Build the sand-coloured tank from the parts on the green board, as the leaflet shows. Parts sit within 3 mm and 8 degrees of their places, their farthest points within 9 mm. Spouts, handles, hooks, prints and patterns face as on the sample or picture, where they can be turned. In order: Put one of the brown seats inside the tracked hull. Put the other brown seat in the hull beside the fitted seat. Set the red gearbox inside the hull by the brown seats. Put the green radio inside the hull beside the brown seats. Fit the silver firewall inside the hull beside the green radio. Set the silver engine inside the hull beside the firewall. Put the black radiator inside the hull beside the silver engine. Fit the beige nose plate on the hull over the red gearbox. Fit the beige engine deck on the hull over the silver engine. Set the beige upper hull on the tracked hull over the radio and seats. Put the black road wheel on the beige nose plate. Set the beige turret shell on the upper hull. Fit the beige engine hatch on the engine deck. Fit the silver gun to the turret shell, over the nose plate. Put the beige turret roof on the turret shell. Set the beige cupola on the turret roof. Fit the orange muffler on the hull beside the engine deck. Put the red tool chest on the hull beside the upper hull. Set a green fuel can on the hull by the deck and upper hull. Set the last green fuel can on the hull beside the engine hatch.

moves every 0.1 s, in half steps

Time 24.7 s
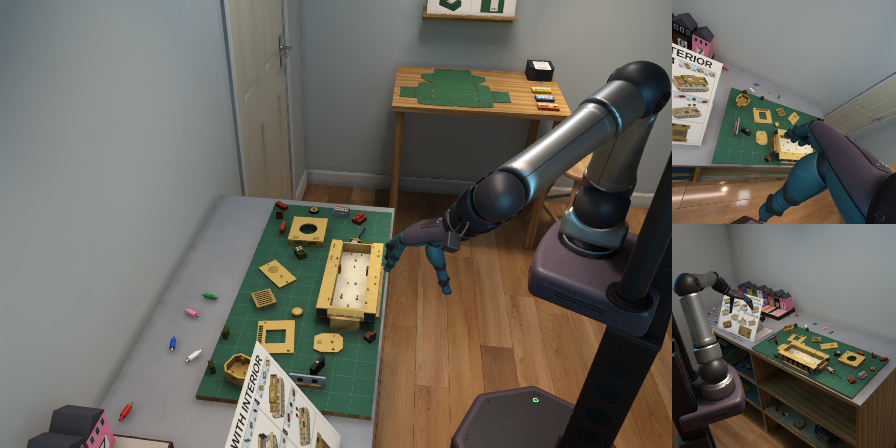C535 R538663441500600500418500557096t515488623i521606624m504606625r487607622l472604602e632589479

R501498502
Rm500498500
Ri498500500m500481499r500489501l500498501
Ri496500500m500456485r500458494l502476507
Ri495500500m502444462r502436467l506446496
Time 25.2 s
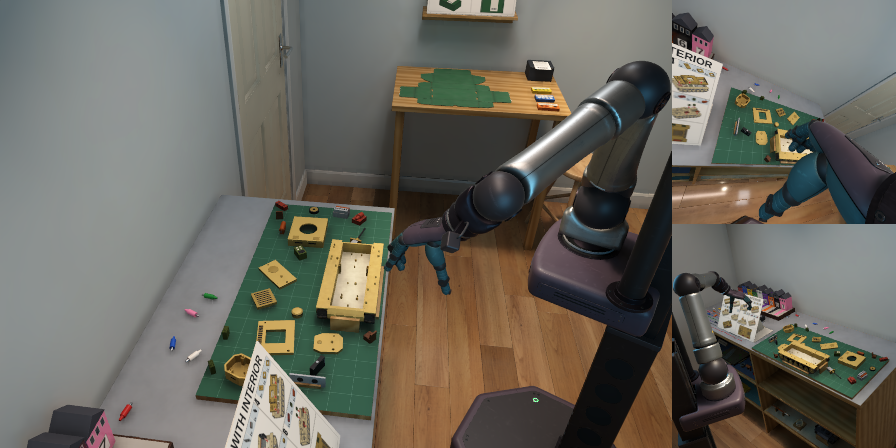C535 R538663441500600500418500557092t515488623i519606624m504586623r487592623l472599605e632589479

Rm502457456r503447447l507438468
Ri498500500m502481467r502475452l504461454
Rm501495486l501487464
Rm500498493l501500485
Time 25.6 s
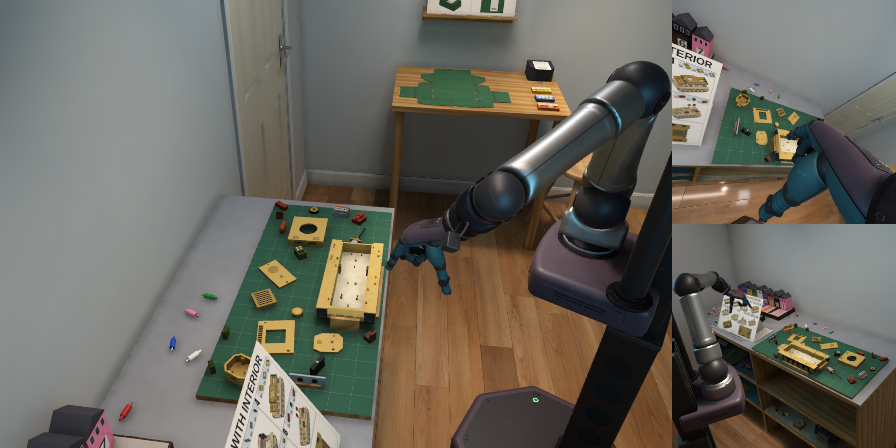C535 R538663441500600500418500557071t515488623i516605624m506544579r490540568l478539564e632589479

Rm500500495r500500498l501500497
R504494502l501500498
R504480502e499482498
R503460501l500500498e499464498
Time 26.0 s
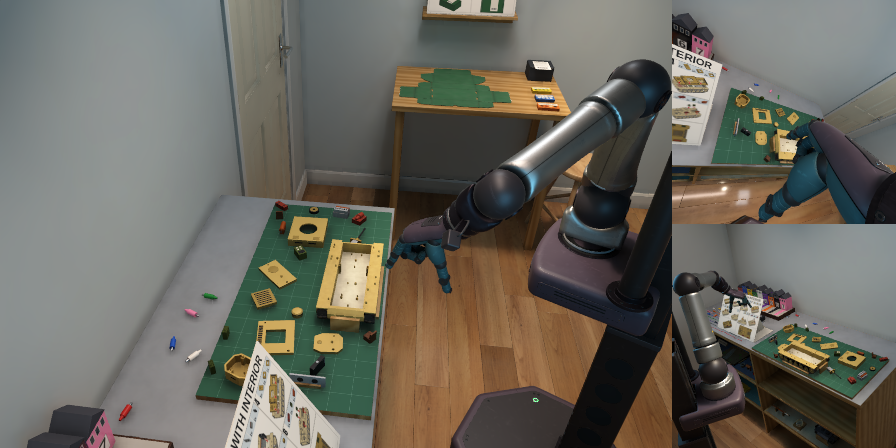C535 R538662441500600500418500557072t515488623i516605624m506544574r490540567l479539562e632588479

R501446502l500500498e498450497
R501448502e498446497
R501458502e498456497
hold
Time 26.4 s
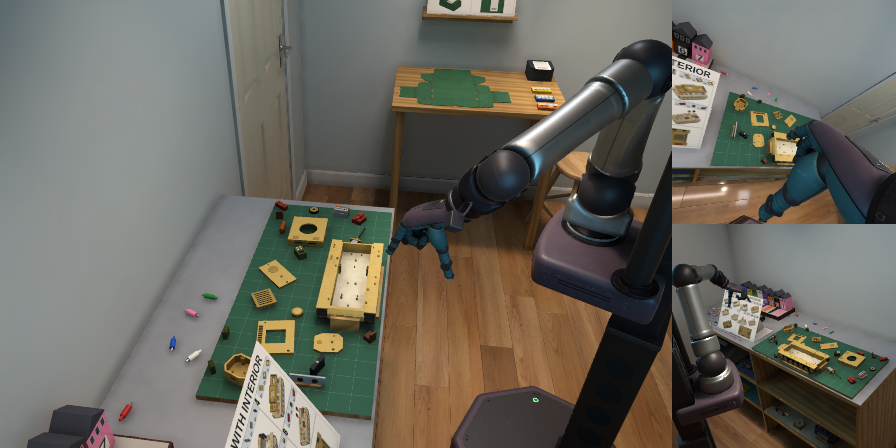C535 R538654441500600500418500557072t515488623i516605624m506544574r490540567l478539560e632580479

hold
hold
hold
B501500502
B508502511
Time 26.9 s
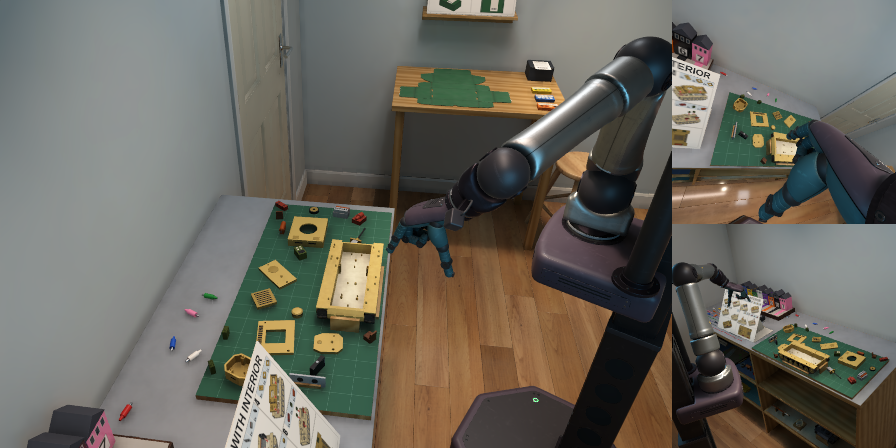C535 R538653441500600500418500557072t515488623i516605624m506544574r490540567l478539560e632578479

B519504525
B531507541
B541509553
B548511563
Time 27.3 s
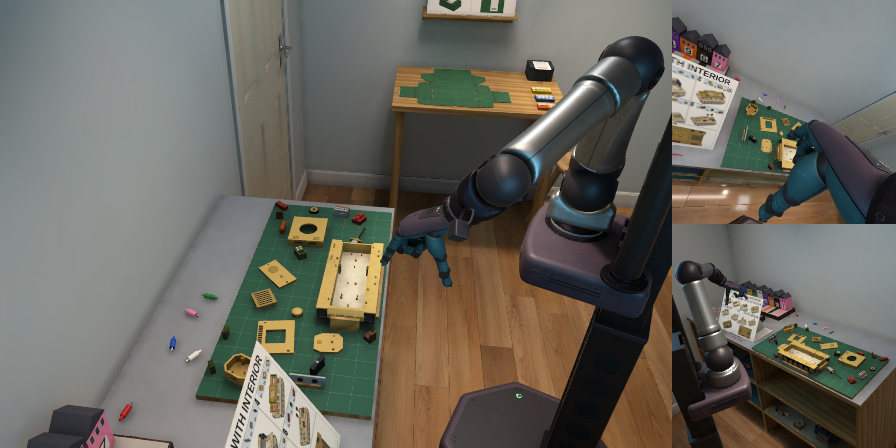C535 R534653432500600500412500547072t515488623i516605624m506544574r490540567l478539560e623579480

B551512569
B552513571
B551513569
B546512563
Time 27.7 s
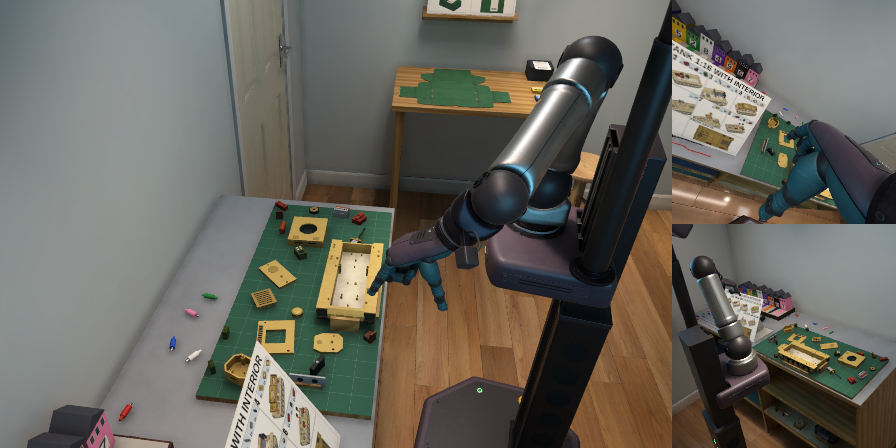C535 R529653414500600500404500528072t515488623i516605624m506544574r490540567l478539560e606578479

B539510553
B530507541
B519504526
B508501511
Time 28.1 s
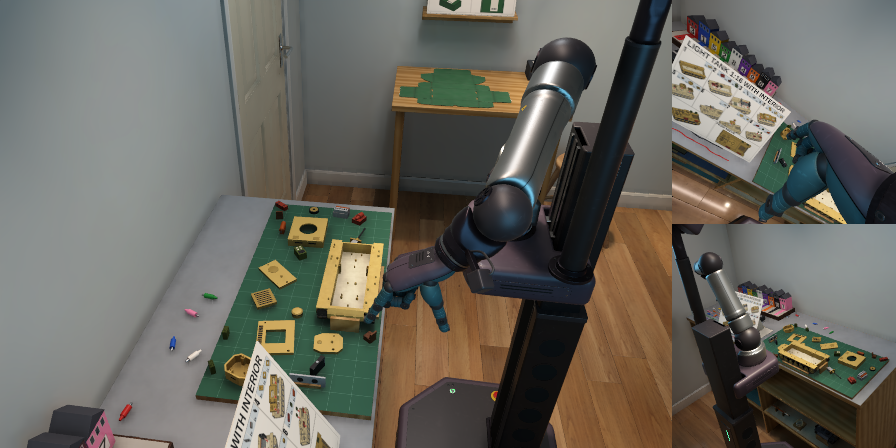C535 R528653403500600501401500516072t515488623i516605624m506544574r490540567l478539560e597578477

hold
hold
hold
hold
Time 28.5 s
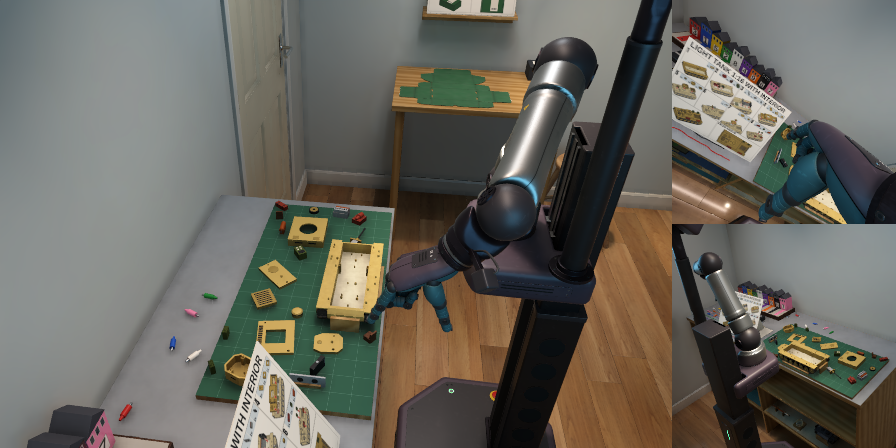C535 R529653403500600500401500515072t515488623i516605624m506544574r490540567l478539560e597578477

hold
hold
hold
E498501
E481509
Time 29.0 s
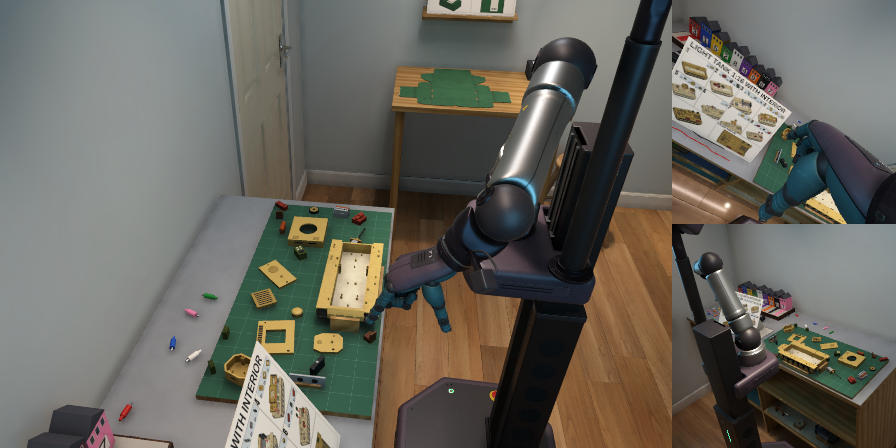C535 R529653402500600500401500515072t515488623i516605624m506544574r490540567l478539560e596578477

E454522
E430535
E423538
E439530
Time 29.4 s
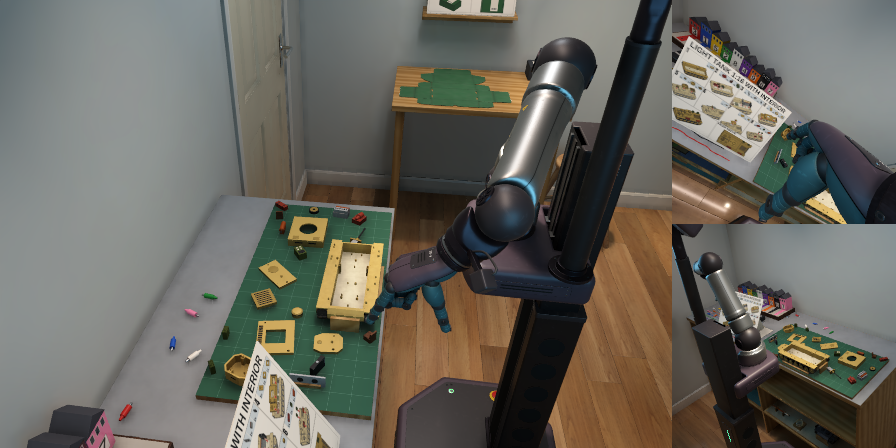C535 R529653402500600500401500515072t515488623i516605624m506544574r490540567l478539560e596578477

hold
hold
hold
hold
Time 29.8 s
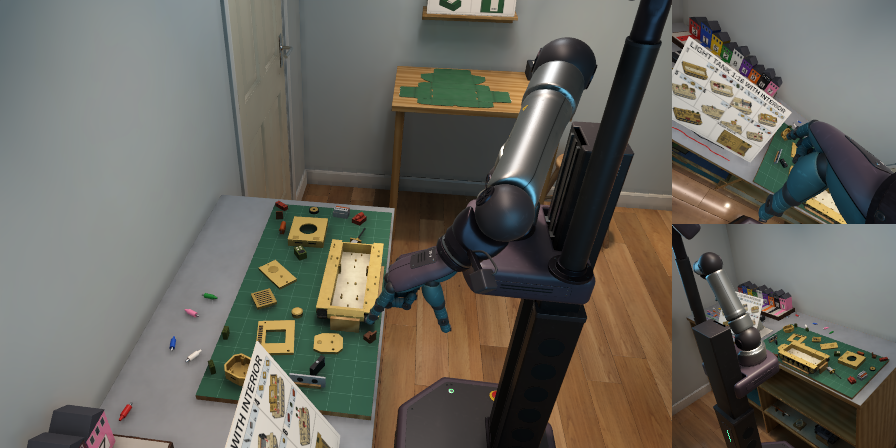C535 R528653402500600500401500515072t515488623i516605624m506544574r490540567l478539560e596578477

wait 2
R500500504t500501500i500499500
R496506520t500512501i499489501
R489512538
R480524569500502500500t500515501i500485501
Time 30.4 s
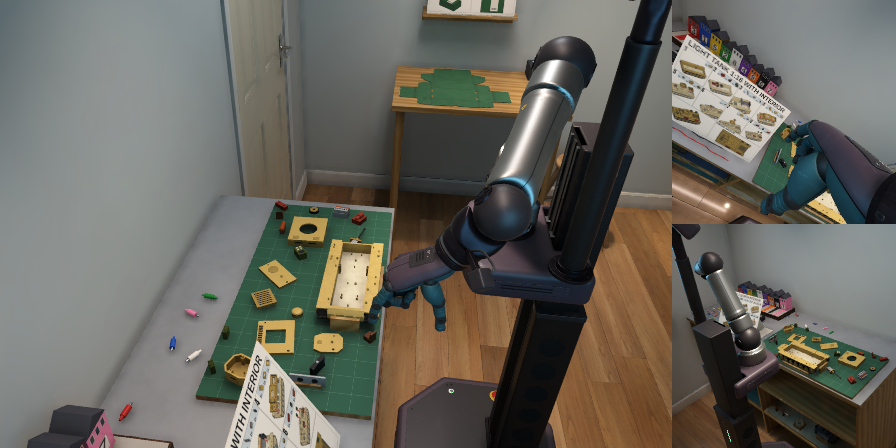C535 R528654405500600501401500515058t515497624i515596625m506544574r490540567l478539560e596578479

R470532594500506500500t500513500i500486500
R463540613500510500500t500514500i500487500
R461544623500514500500t500513500i500488500
R461546627500518500500t500512500i500488500
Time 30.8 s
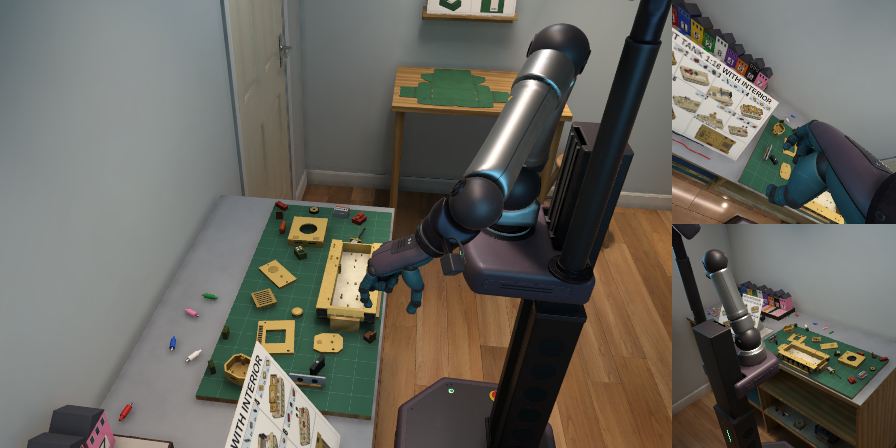C535 R522660421500600500402500519035t515512624i515581625m506544574r490540567l478539560e596575487

R459546628500522500500t500510500i500495500
R459546628500524500500t500502500i500495500
R459546628500526500500t500502500i500497500
R461546627500528500500t500499500i500499500
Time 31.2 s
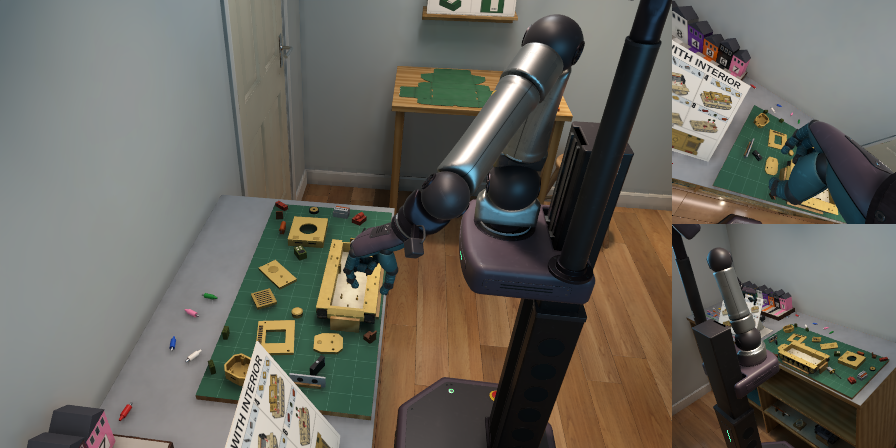C535 R515668442500600500405500532024t515520624i515573625m506544574r490540567l478539560e595573493

R462546629500528500500t501509498i501491498m500500499r500501498l501500498
R462546629500528500500t500502500i500499500m500500501r500500499l501500499
R460546630501528502500t501509499i501491499m500500499r500500499l500500499
R459546628501528502500t499498501i499502501m500500501r500500501
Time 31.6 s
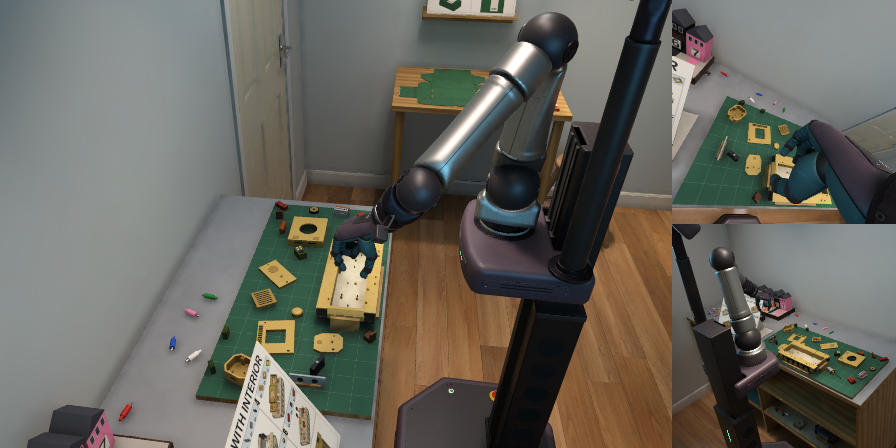C535 R508676463500600500412501547017t516524624i516569625m506544574r490540565l479539559e593573494

R459546628501526502500i499502501
R459546628500526500500e472510469
R462546629500526500500l501500501e465514464
R461546627500528500500e455518462
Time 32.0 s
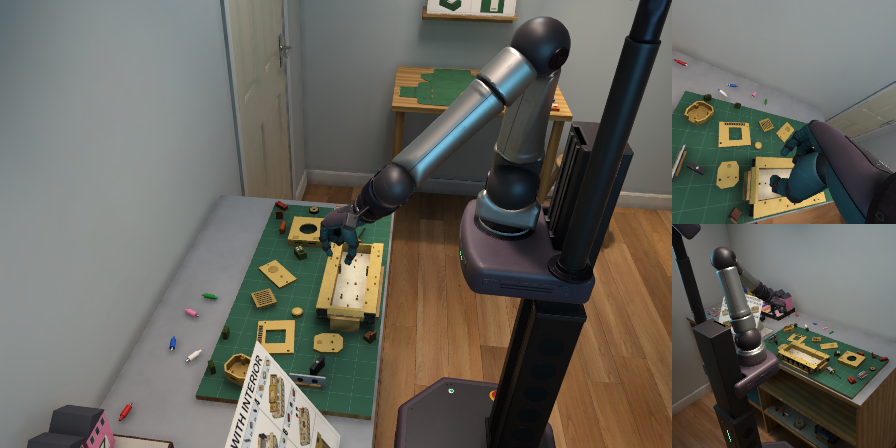C535 R501684484500600500420501560019t515523624i515571626m506544574r490540566l478539559e589574490

R462546629500528500500
R460546630501528502500
R460546630501528502500
R461546627501528502500
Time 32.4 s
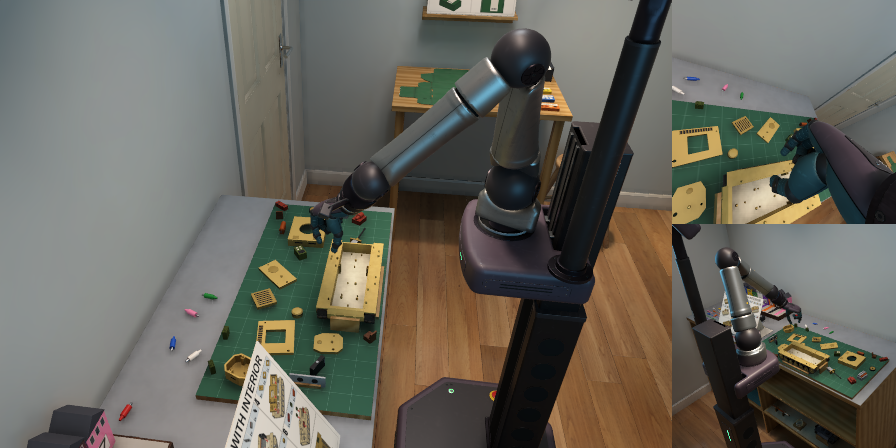C535 R494692505500600500430500572019t515523624i515571626m506544574r490540566l479539560e579578485

R461546627500526500500
R461546627500526500500
R459546628500526500500
R460546630501528502500
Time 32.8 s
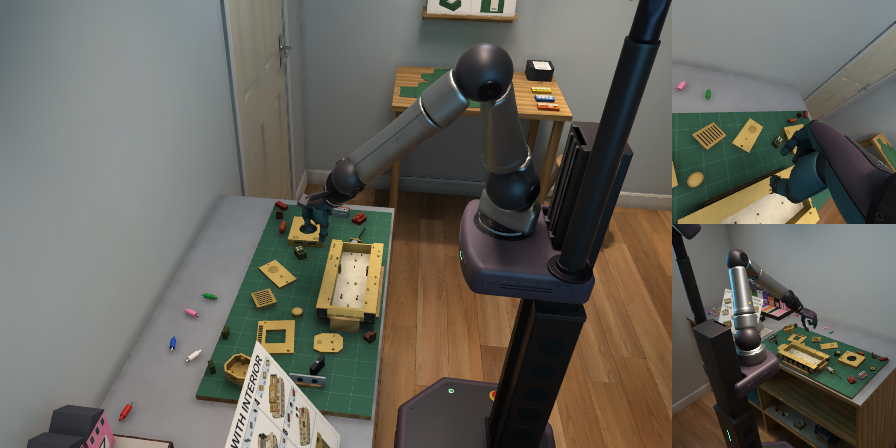C535 R487700526501600500442501582019t515523624i515571626m506544574r490540566l479539560e563584484

R462546629501528502500
R461546627501528502500
R461546627500528500500
R461546627500526500500
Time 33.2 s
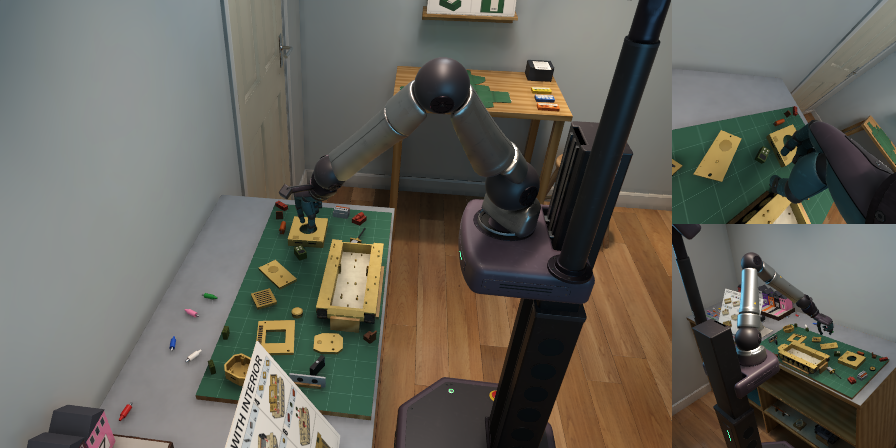C535 R480707547500600500456500590019t515523624i515571626m506544574r490540566l479539560e547592490

R462546629500526500500
R462546629501526502500
R464548628501528502500
R462548629501526502500e432568585
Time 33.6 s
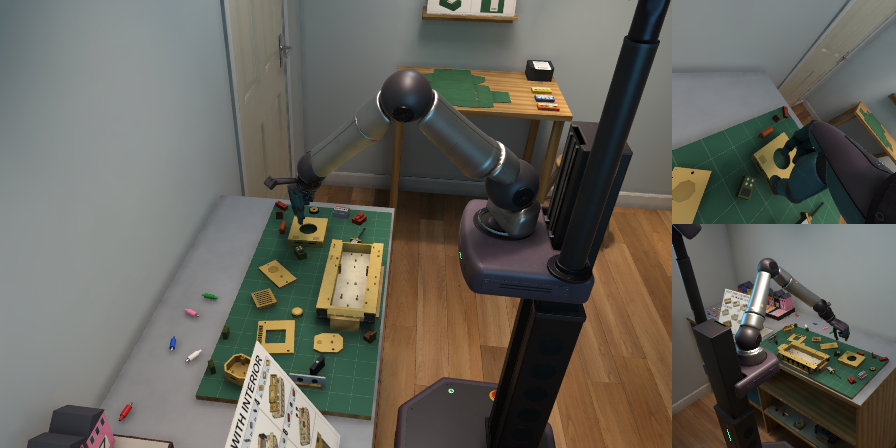C535 R473715568501600500470500595019t515523624i515571626m506544574r490540566l479539560e533602501

R461546627501526502500
R461546627500522500500
R463546626500520500500
R463544622501514502500
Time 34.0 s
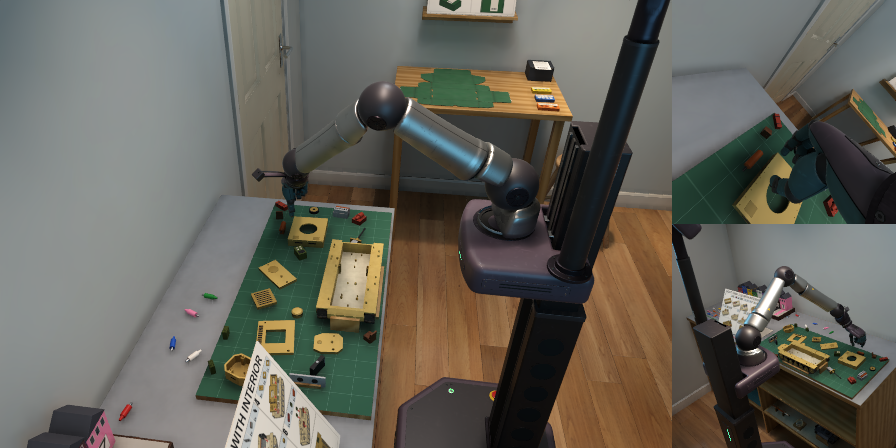C535 R467723589501600500483500599019t515523624i515571626m506544574r490540566l479539560e524614517

R466542614501510502500
R473534593
R482524569
R490512540
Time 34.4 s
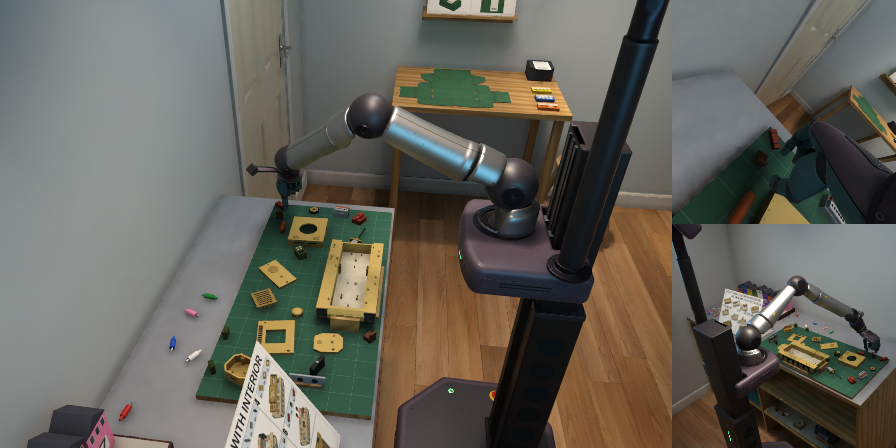C535 R461730605501600500488500599019t515523624i515571626m506544574r490540566l479539560e520625530

R496504520
hold
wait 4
R504498498
hold
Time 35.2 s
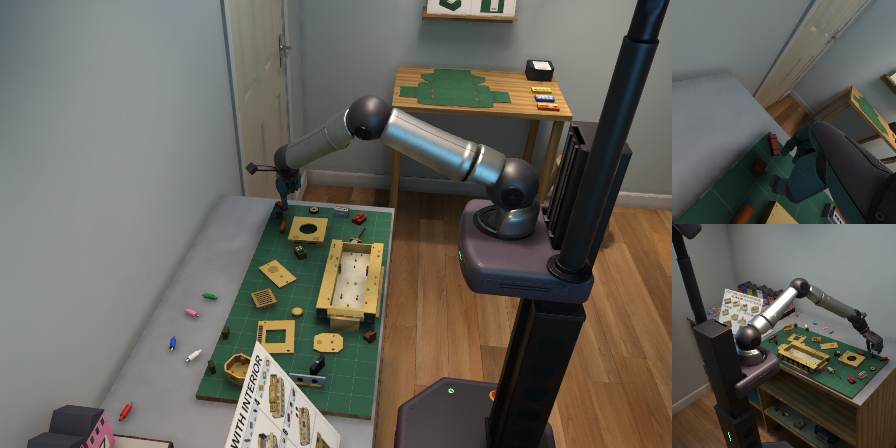C535 R461730608500600500488500599019t515523624i515571626m506544574r490540566l479539560e520626532

hold
hold
R491504495500502500500
R481512493
R476520491500504500500
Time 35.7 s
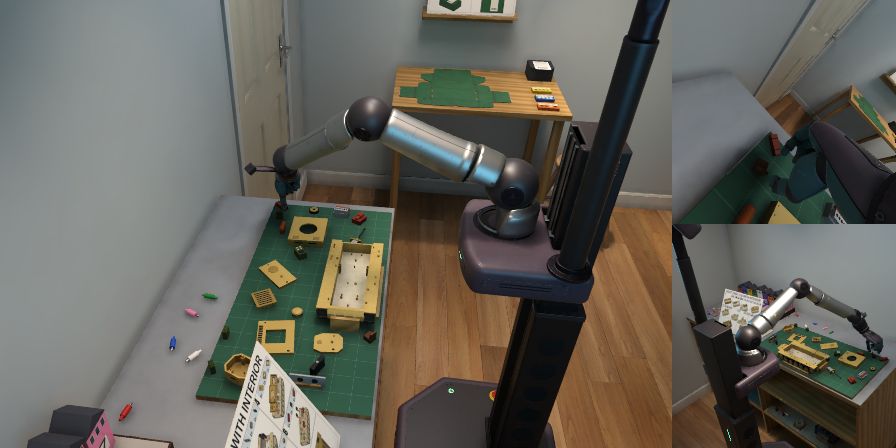C535 R459731607500600500488500599019t515523624i515571626m506544574r490540566l479539560e519628532

R480526492
R488530494
R496538497
R500536500
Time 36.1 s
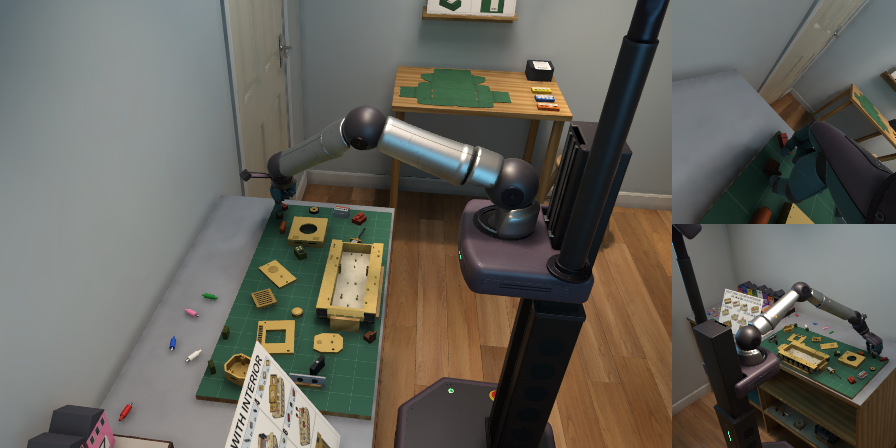C535 R457736606500600500490500599019t515523624i515571626m506544574r490540566l479539560e517633532

R502530499
R500516500
R502508499
hold
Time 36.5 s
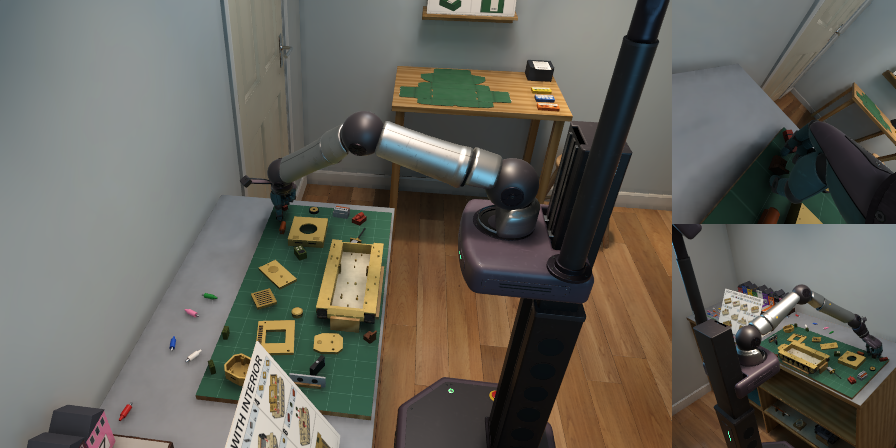C535 R456740606500600500490500599019t515523624i515571626m506544574r490540566l479539560e516636532

Rt500506500i500493500
hold
Ri500493500
Rt500505500i501492500
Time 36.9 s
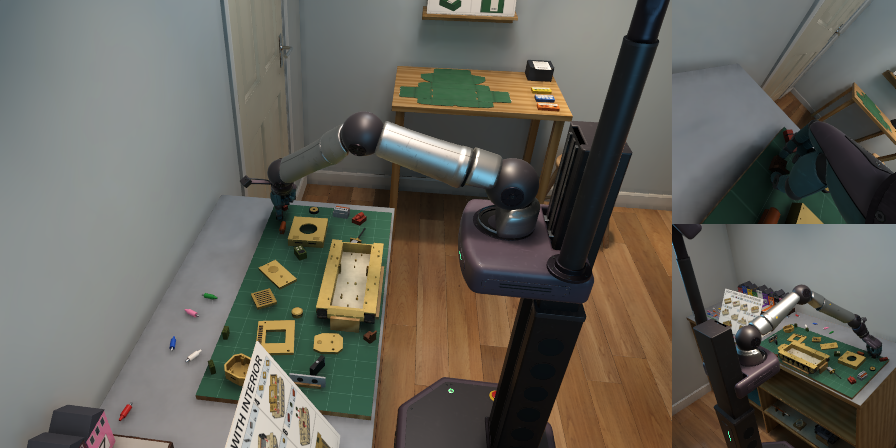C535 R456740606500600500490500599011t515528624i515565626m506544574r490540566l479539560e516636532

Rt500504500i501493500
Rt500501500i500496499
Rt501507498i501492497m500500499r500500499l500500499
Rt501513496i502487495m500500497r500500497l500500497
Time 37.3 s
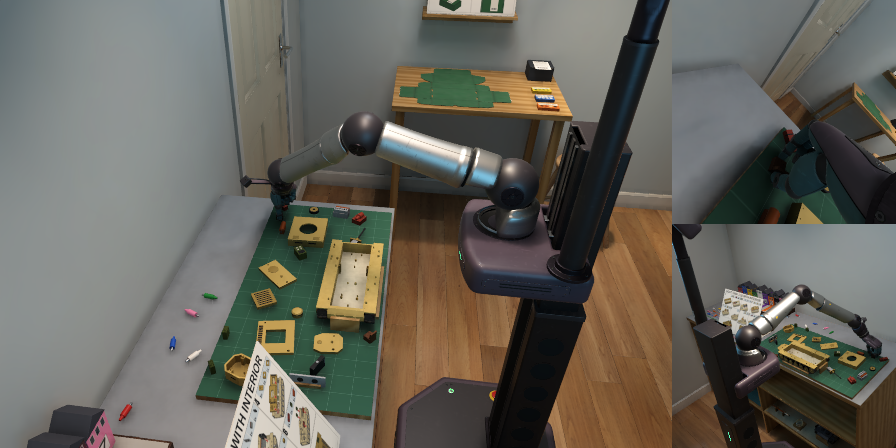C535 R456740606500600500490500599010t515528625i515561626m506544574r490540566l479539560e516636532

Rt502518494i503485494l501500497
Rm500500497r500500497
Ri502484495m500500497r500500497l501501497
Rm500500497
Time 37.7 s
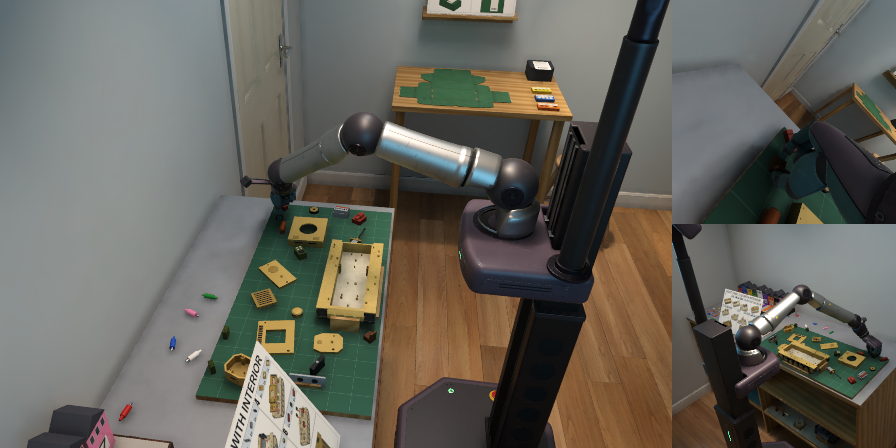C535 R456740606500600500490500599008t515530624i516561625m506544571r490540563l479539556e516636532

Rm500500497r500500497
Ri503482494m500500497r500500497l500500498
hold
R502488499m500500497r500501497l500500498
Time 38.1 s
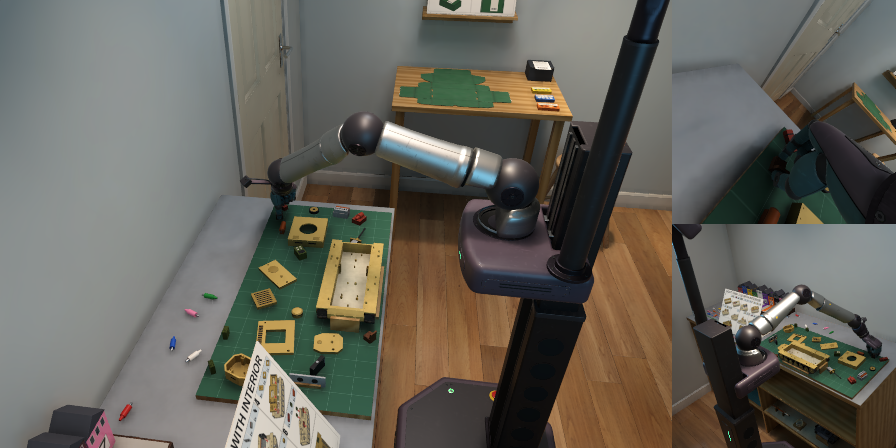C535 R456740606500600500490500599008t515530624i515561626m506544567r490540559l479540554e516636532

R504472498
R506446490t501516496i503483494m500500497r500501498l500501498
R515418475500498500500
R525406450500492500500
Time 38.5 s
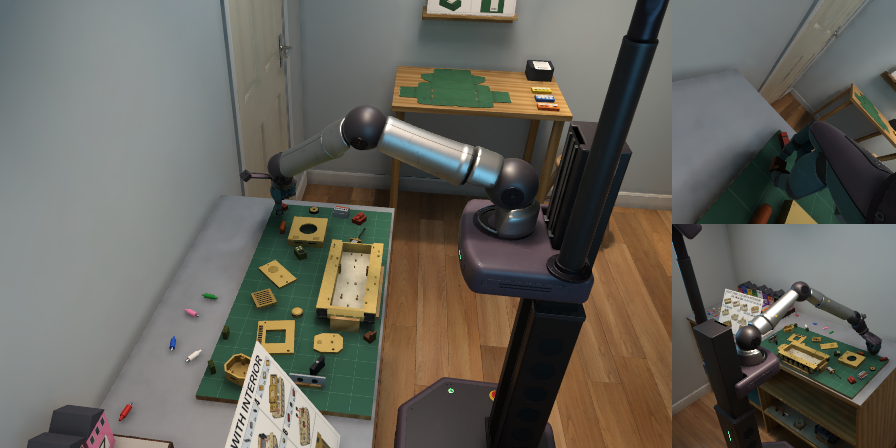C535 R457733605500600500489500599008t515530624i516561626m506544564r490541557l478541551e518630530

R539414424500484500500t502517495m500501499r500501499l500501499
R551436403500476500500
R557458391500466500500
R555478392499460498500r499502499
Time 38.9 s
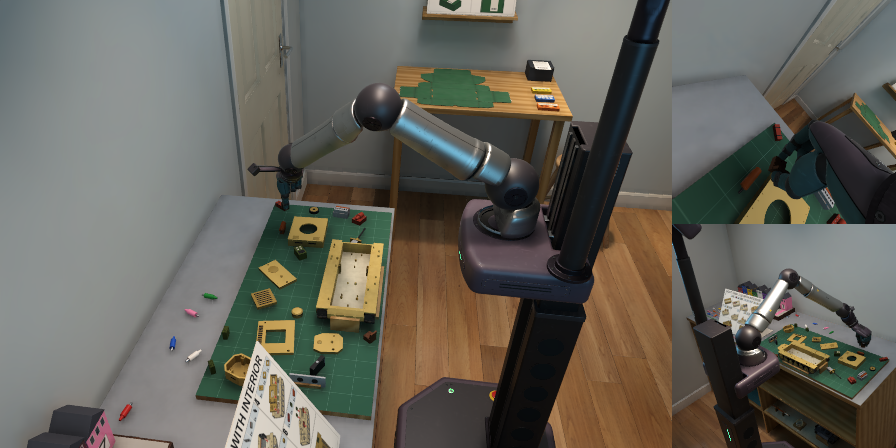C535 R464721591500600500478499597008t515530624i516561626m506545563r490542556l478542551e524613518

R549490403499454498500
R545496417497452499500
R540498426498452501500
R536498432498452501500
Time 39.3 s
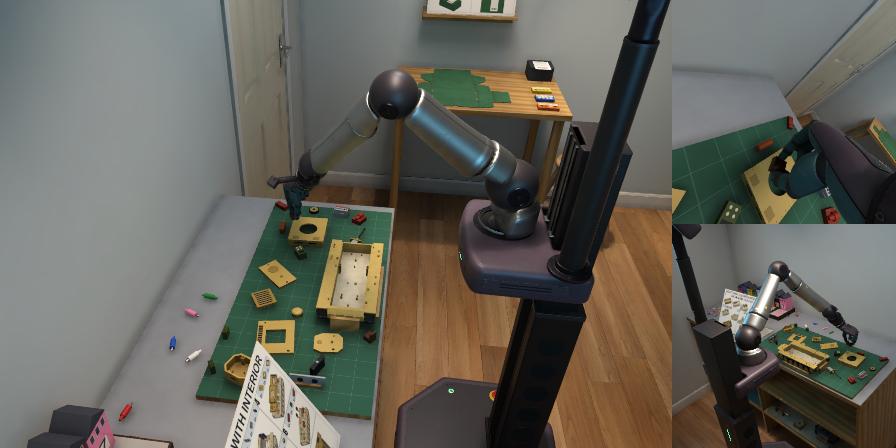C535 R471720576500600500453500588008t515530624i516561626m506545563r490543556l478542551e531604511

R534498433500452500500
R532500438500452500500
R532500441500452500500
R531500443498452501500
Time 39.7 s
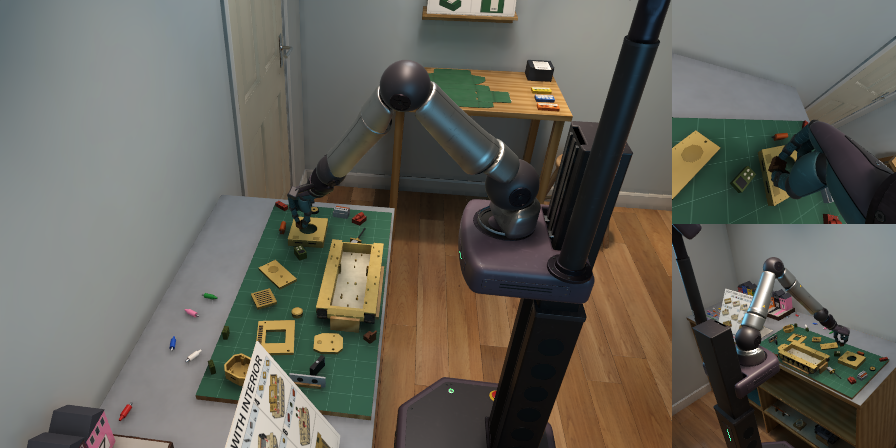C535 R477720565500600500430500572008t515530624i516561626m506545563r490543556l478542551e535598509

R531498445498452501500e523476507
R530498446498452501500e521478508
R528498447500452500500e520480510
R526500448500452500500e518482516
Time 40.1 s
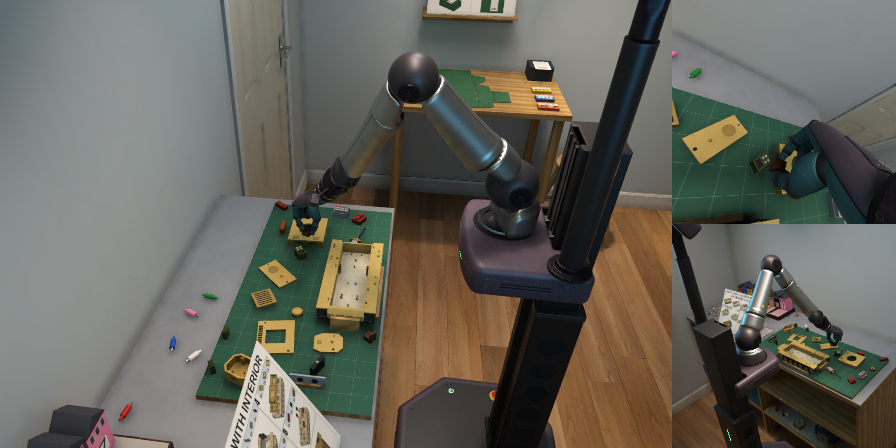C535 R481720556500600500413500550008t515530624i516561626m506545563r490543556l478542550e539595509

R526500452500452500500e517484521
R527498454498452501500e516484524
R527498454498452501500
R525498455500452500500
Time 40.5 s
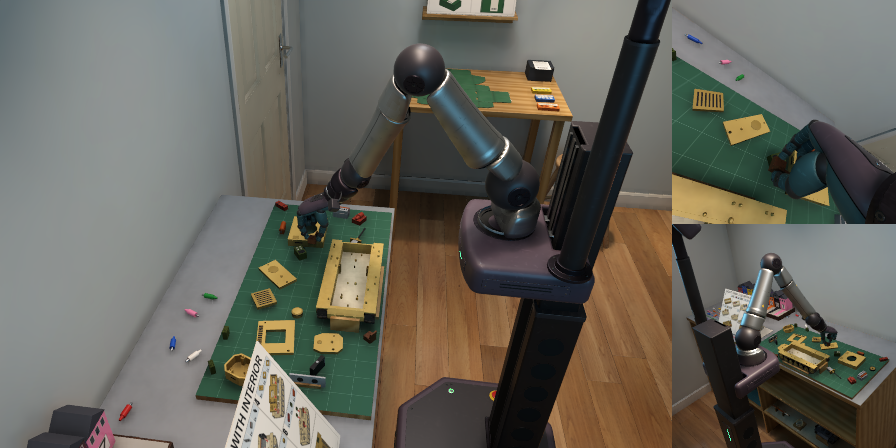C535 R485720548500600500403500524008t515530624i516561626m506545563r490543556l478542550e542592512

R525500455500452500500
R524500458500452500500
R524500458497452499500
R525498459497452499500
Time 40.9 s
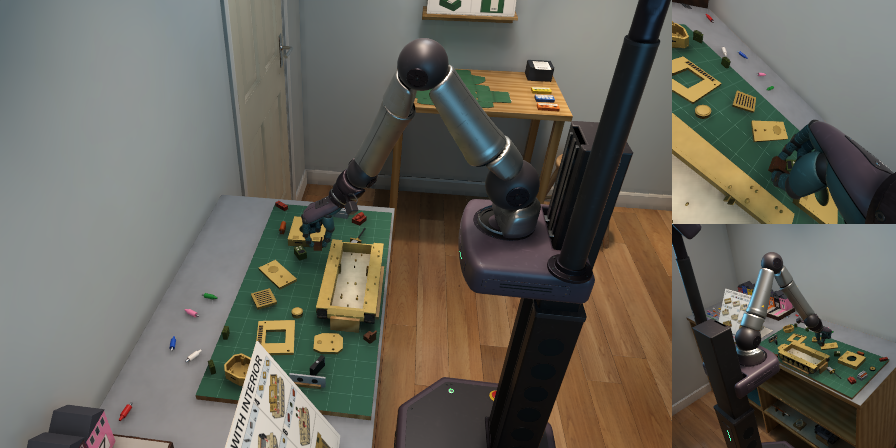C535 R489720540500600501400500497008t515530624i516561626m506545563r490543556l478542550e543590515

R523498460498452501500
R523498460500452500500
R521500461500452500500
R521500461500452500500
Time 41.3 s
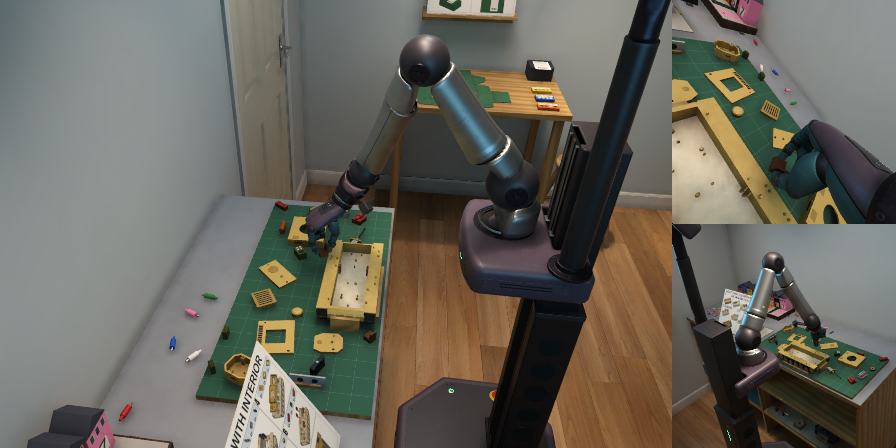C535 R492720533500600500405500470008t515530624i516561626m506545563r490543556l478542550e544590518

R520500464500452500500
R520500464498452501500
R520498464498452501500
R520498464499452498500
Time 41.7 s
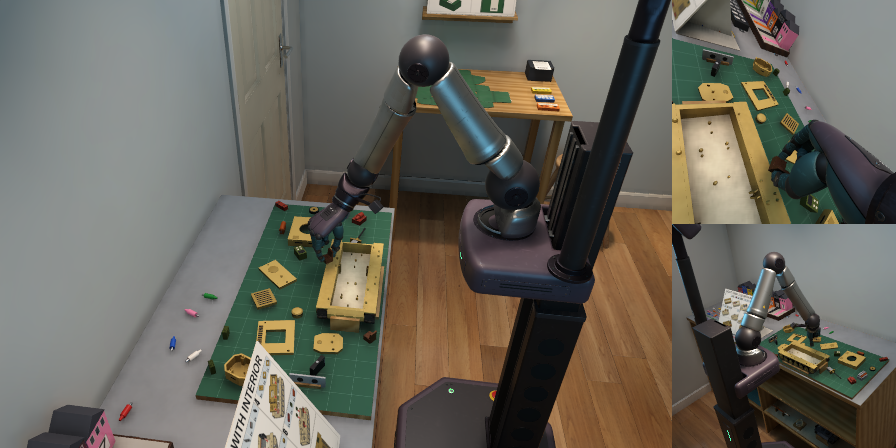C535 R495720527500600500417500445008t515530624i516561626m506545563r490543556l478542550e544590519

R520498464499452498500
R520500464500452500500
R522500463500452500500
R523500460500452500500
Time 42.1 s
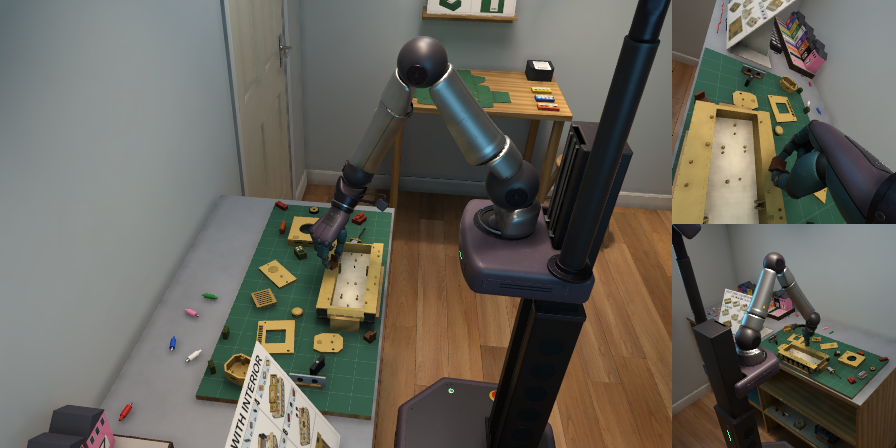C535 R498720522500600500432500426008t515530624i516561626m506545563r490543556l478542550e543591518

R524498458500452500500
R524500458498452501500
R522500458498452501500
R522504463500452500500
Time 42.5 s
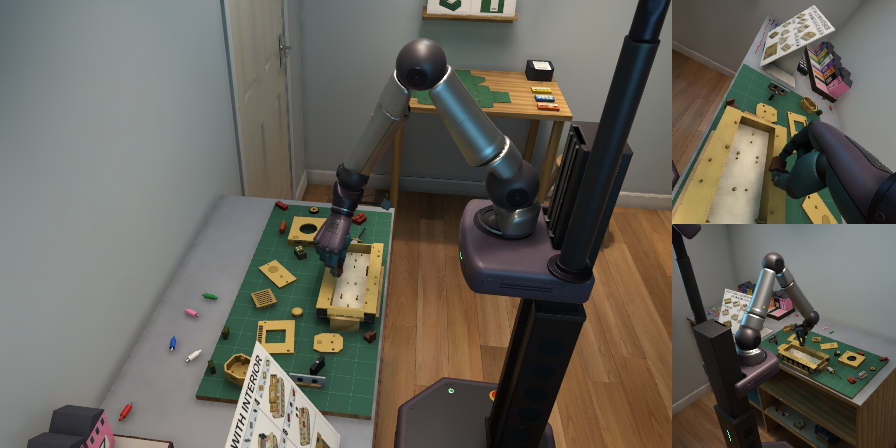C535 R502720514500600500459500409008t515530624i516561626m506545563r490543556l478542550e542591516

R519506466499452498500
R516514473499458498500
R509526482500468500500
R506538490500480500500
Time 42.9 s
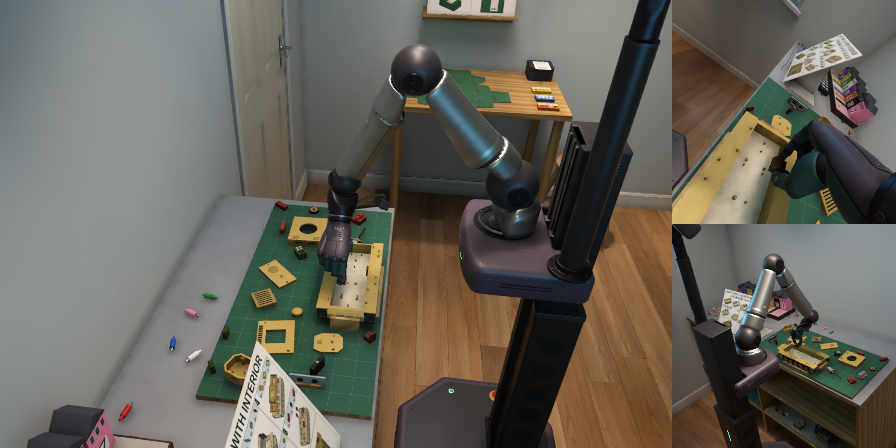C535 R504723509500600500482500402008t515530624i516561626m506545563r490543556l478542550e540594514

R505544497
R503536501
R503522501
hold
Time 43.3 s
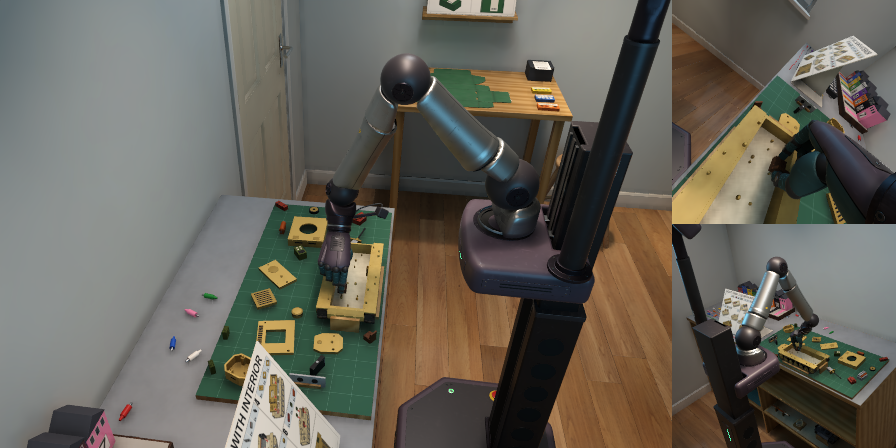C535 R504728508500600500486500401008t515530624i516561626m506545563r490543556l478542550e535598515

hold
hold
hold
R502502504498502501500
R500506504
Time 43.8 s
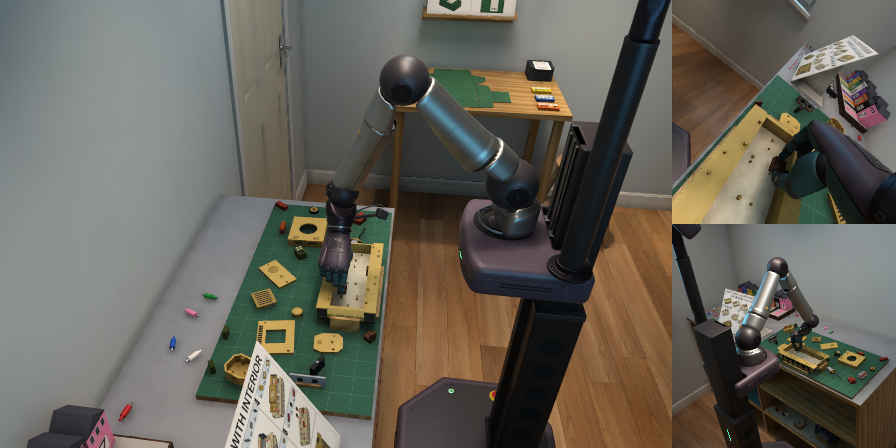C535 R504729508500600500486500401008t515530624i516561626m506545563r490543556l478542550e535598515

R500510504498502501500
R500512504498502501500
R502514504498502501500
R502514504
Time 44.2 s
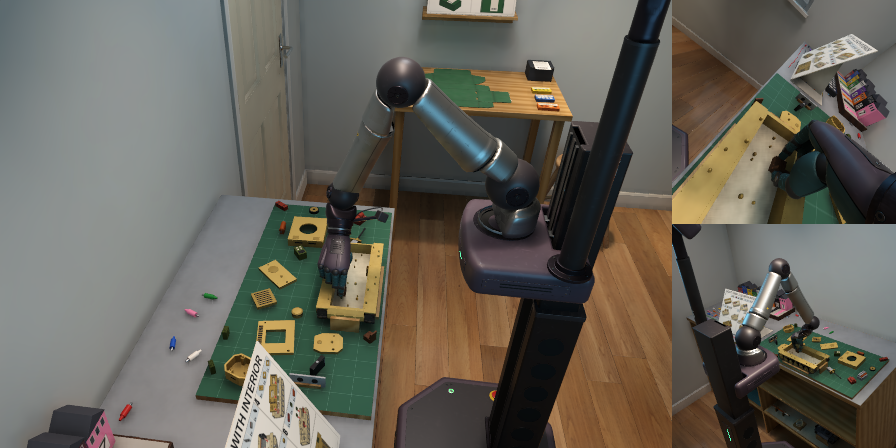C535 R504732509500600499485499401008t515530624i516561626m506545563r490543556l478542550e533600516

R501514502
R501512502
R503514501
R503512501
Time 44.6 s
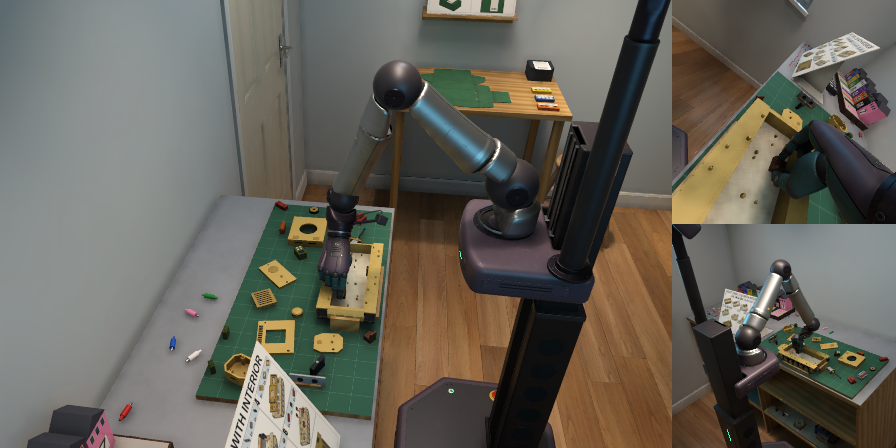C535 R504734509500600499485499401008t515530624i516561626m506545563r490543556l478542550e532602517

Rt503516495
R503506501
hold
hold
